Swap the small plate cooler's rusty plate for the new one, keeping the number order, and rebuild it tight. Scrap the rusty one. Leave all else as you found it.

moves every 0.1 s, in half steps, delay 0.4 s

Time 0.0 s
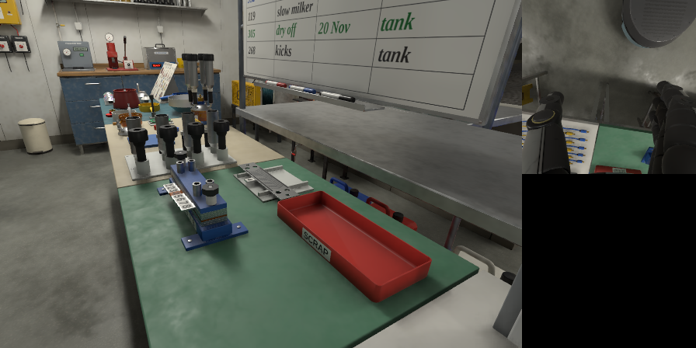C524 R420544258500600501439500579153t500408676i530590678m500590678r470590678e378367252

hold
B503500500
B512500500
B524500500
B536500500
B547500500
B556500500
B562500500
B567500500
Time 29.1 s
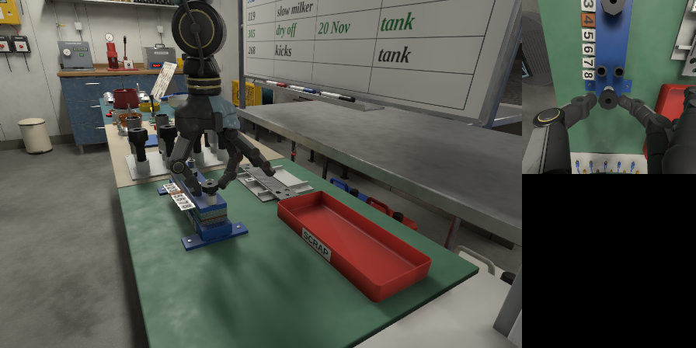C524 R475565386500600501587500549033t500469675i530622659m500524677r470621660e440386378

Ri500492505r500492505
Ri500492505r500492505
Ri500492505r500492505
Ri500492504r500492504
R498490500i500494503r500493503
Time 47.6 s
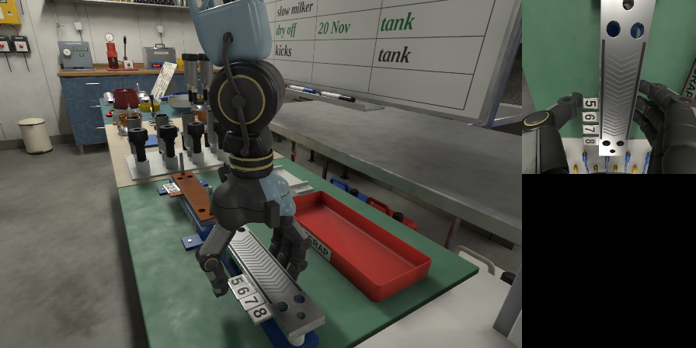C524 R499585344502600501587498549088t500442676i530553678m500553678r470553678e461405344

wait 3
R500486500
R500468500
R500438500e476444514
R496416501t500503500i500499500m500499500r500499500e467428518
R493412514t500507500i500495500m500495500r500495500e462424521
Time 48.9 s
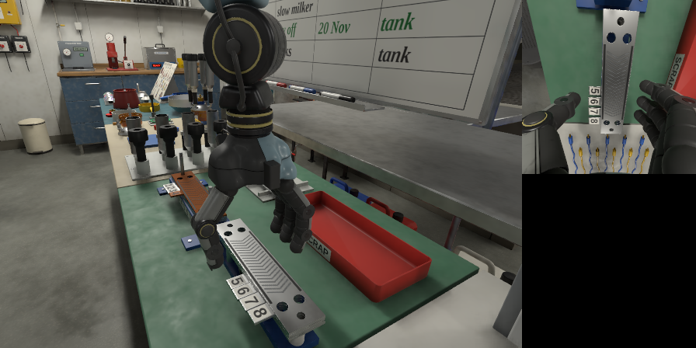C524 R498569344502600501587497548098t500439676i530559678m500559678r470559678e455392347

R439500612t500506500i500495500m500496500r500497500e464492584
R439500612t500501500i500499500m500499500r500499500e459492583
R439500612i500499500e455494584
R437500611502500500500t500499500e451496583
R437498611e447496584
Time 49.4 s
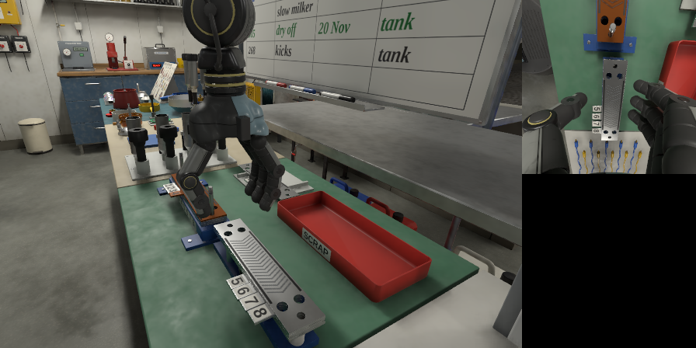C524 R489561361502600501587498549076t500449676i530550678m500548678r470548678e446383361

R440500606e446500580
R451508591
R461522572
R476546547
R487568525
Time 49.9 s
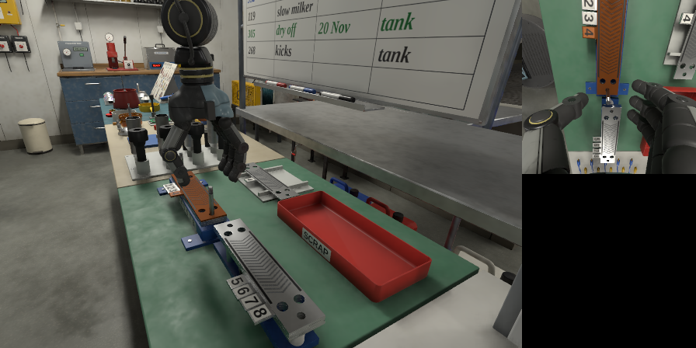C524 R471561393503600502588497548072t500452676i530547678m500547678r470547678e434382383

R495580507
R500574502
R500556500
R500536498t500502500i500498500m500498500r500498500
R500518500t500505500i500495500m500495500r500495500
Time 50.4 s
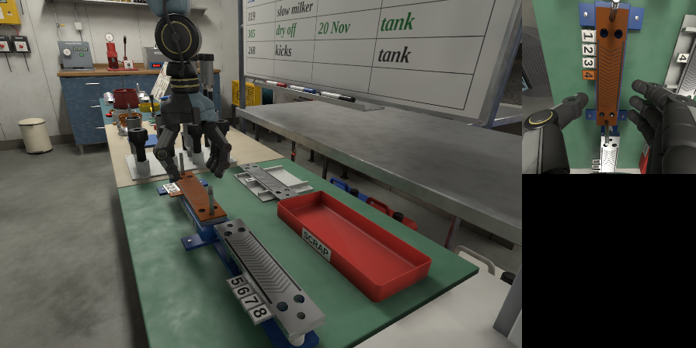C524 R462570409502600501587497548072t500452676i530547678m500547678r470547678e429389397

R500506500t500509500i500492500m500491500r500491500
Rt500511500i500490500m500489500r500489500
Rt500512500i500489500m500489500r500489500
Rt500504499i500498499m500499499r500499499
Rt500515496i500494498m500494498r500494498
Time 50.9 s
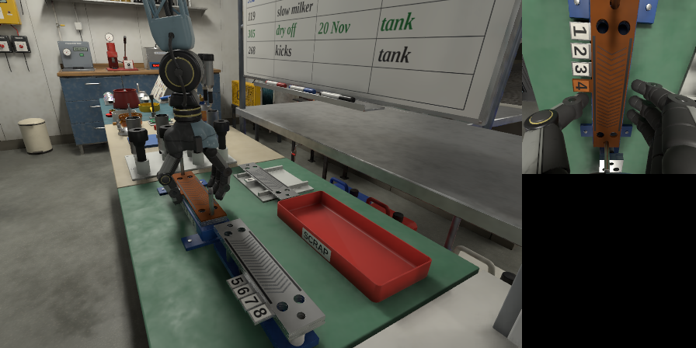C524 R462583409502600502588497548071t500452676i530546678m500546678r470546678e434401398

Rt500528491i500488497m500487497r500487497
Rt500533488i500484496m500483496r500483496
Rt500531489
Rt500533489i500481496m500480496r500480496
hold
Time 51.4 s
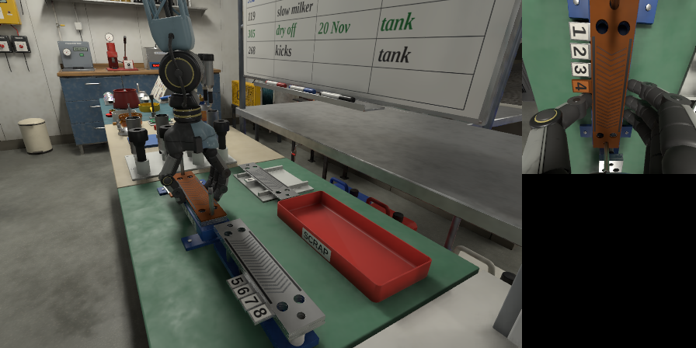C524 R462583409502600502588497548054t500460676i530538678m500538678r470538678e435401397

hold
R500484500
R500468500
R500446500
R500434498
R500426500
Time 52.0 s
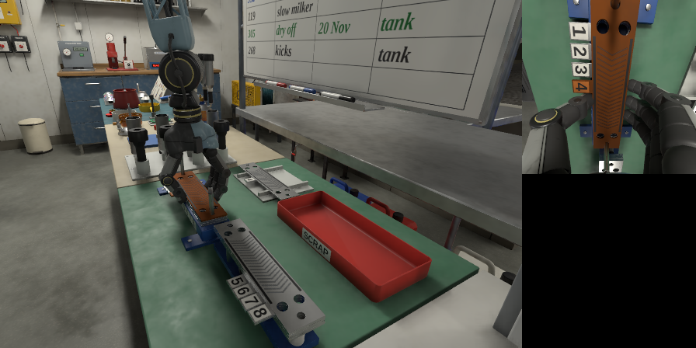C524 R462583409502600502588497548052t500462675i530537678m500537678r470537678e435401397

R500428500500500500500
R508442500
R523458501
R551478501
R580492502500500498500
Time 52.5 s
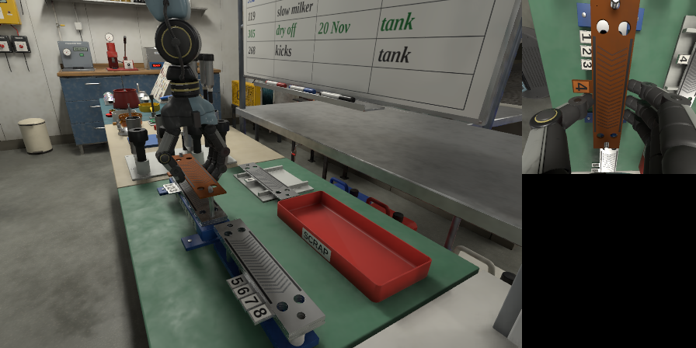C524 R462568409503600502587496548052t500462675i530537678m500537678r470537678e429389396

R609500502502500498500
R625500500e535542492
R633504490502500498500
R631510481503500495500
R624522460503500493500
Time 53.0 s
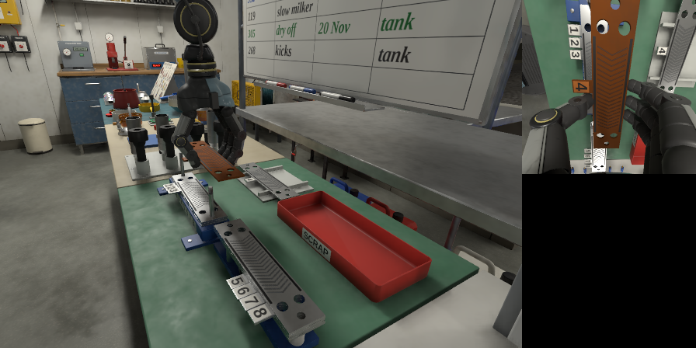C524 R475560410504600502587496548052t500462675i530537678m500537678r470537678e427384395

R616530441503500493500
R609536428503500495500
R606538425505500495500
R606540423
R604538425503500495500e552572441
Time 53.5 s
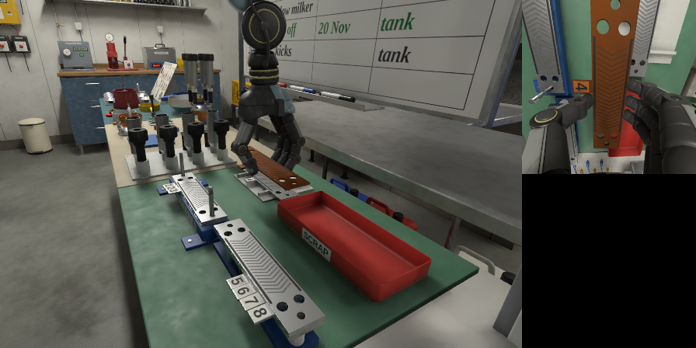C524 R508564404506600503587493548052t500462675i530537678m500537678r470537678e438397390

R595534431503500495500
R583530440
R562522455
R537514473
R516504490
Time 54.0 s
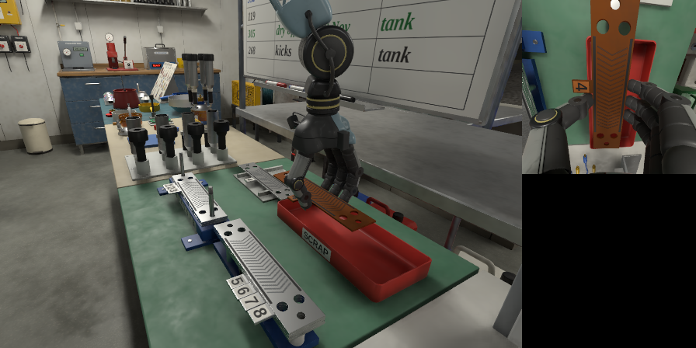C524 R535574386508599506587490548052t500462675i530537678m500537678r470537678e454414374

R505500495
R502500498500500498500
hold
R498498502500500498500
R498498500
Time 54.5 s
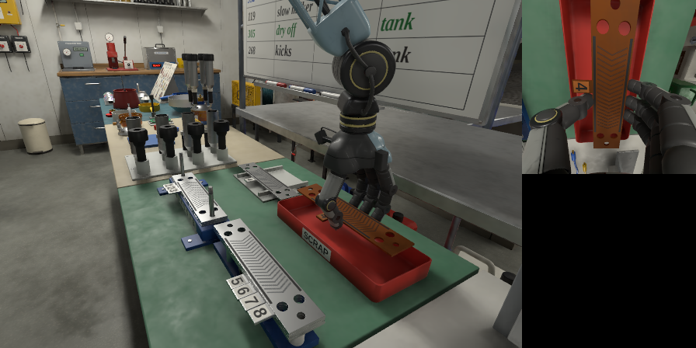C524 R547578377509599507587489548052t500462675i530537678m500537678r470537678e460425365

hold
hold
R498510500
R496522501
R496536501
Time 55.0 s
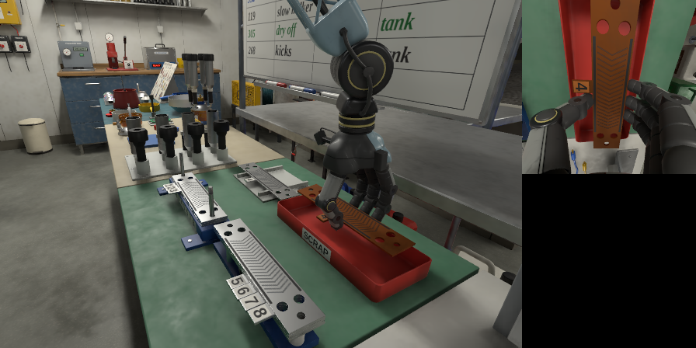C524 R547578377511599506587488548052t500462675i530537678m500537678r470537678e460425366

R498540500
R498536500
R498530500t500525493i500486497m500485497r500485497
R498516502t500509498i500495499m500495499r500495499
Rt500499500i500501500m500501500r500501500
R500498500
